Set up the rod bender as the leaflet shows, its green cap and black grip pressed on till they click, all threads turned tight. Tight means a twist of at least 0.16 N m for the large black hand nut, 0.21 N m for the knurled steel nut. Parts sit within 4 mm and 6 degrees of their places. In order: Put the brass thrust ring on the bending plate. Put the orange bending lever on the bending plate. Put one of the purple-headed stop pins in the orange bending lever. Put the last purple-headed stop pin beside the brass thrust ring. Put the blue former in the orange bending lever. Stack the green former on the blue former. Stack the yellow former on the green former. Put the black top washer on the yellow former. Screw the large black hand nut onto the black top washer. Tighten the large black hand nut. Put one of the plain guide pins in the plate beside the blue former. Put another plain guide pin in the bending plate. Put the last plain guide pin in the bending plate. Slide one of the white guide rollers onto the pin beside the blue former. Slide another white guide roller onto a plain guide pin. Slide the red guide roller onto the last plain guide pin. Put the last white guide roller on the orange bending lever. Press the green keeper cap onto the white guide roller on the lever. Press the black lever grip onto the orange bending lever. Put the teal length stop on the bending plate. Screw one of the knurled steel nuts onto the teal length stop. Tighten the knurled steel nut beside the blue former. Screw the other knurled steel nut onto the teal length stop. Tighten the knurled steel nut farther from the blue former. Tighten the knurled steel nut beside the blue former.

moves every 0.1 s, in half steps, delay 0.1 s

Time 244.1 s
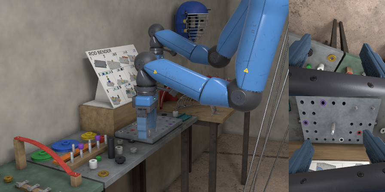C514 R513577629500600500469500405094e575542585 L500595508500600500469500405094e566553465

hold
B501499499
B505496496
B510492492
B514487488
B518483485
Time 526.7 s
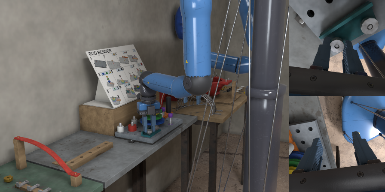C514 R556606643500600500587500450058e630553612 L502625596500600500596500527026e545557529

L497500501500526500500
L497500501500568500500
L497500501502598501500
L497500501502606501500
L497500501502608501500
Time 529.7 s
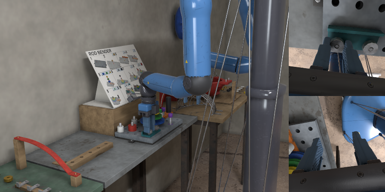C514 R556606643500600500587500450058e630553612 L502625596500600500567500574026e544557529

hold
hold
L497498501502502501510
L497498501502502501508
L497498501500500500500
L498498499
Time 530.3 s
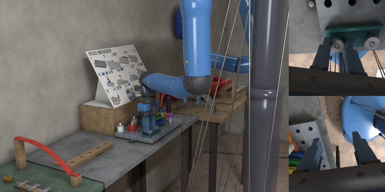C514 R556606643500600500587500450058e630553612 L502625596500600500571500571036e544557529

L500498500500492500500
L500500500500454500500
L500500500500414500500
L501500498500398500500
L501500498500394500500
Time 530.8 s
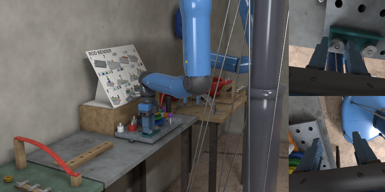C514 R556606643500600500587500450058e630553612 L502625596500600500533500594034e545557529

L500500500500394500500
L500498500500394500500
L500498500500394500500
L500500500500394500500
L500500500498394499500
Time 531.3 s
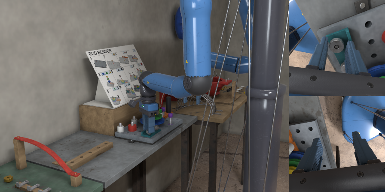C514 R556606643500600500587500450058e630553612 L502625596500600500436500577034e545557529

L500500500498392499500
L500500500500392500500
L500500500500394500500
L500498500500394500500
L500498500500394500500
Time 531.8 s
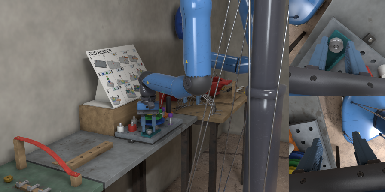C514 R556606643500600500587500450058e630553612 L502625596500600500401500485034e545557529

L502500501500394500500
L502500501500394500500
L500500500500394500500
L500500500500392500500
L500500500500394500500
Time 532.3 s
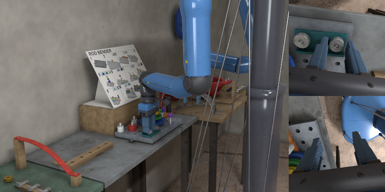C514 R556606643500600500587500450058e630553612 L502625596500600500462500408034e545557529

L500498500500394500500
L500498500500394500500
L500500500500394500500
L500500500500394500500
L500500500500394500500
